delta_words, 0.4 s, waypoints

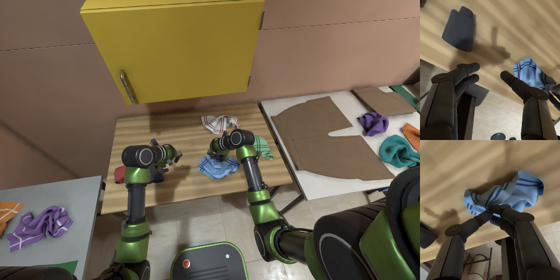R 34 771 442, -9 99 11, 97 11 -23, 0, tips 0 -5 143, 12 6 145, -12 5 145. L -172 705 372, -2 98 20, 81 -10 58, 36, tips 0 27 145, 12 -26 147, -12 -27 147. Base. Head -9 54. Camera 1654, 0 81 58, 100 0 0

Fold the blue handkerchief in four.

R right 34 up 18 away 29 tipaway 1t500509496i500491497m500492497 L right 35 down 25 away 15 tipnear 3 ccw 8 tipright 1 close 5t500496499i500504499m500504499 B500501499 E500500
